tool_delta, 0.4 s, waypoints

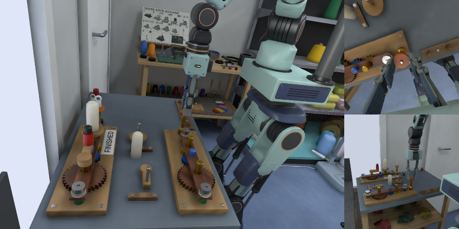R 95 321 692, 0 100 0, -6 0 100, 35. Base. Camera 447, 7 46 89, 99 -15 0

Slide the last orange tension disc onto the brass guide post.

R500500505500500500488
